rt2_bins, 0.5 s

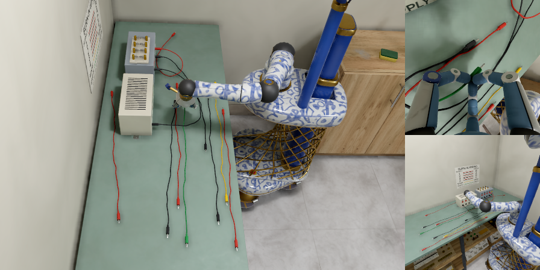R 498 199 66, 5 -51 -86, -82 -52 26, 6, tips 0 -13 132, 8 5 131, -9 6 131. Base. Camera 438 1528 1397, -2 -65 -76, -100 -6 7

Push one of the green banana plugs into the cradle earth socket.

0 135 97 154 125 128 169 255 128 129 128 128 128 128 128 127 128 128 128 128
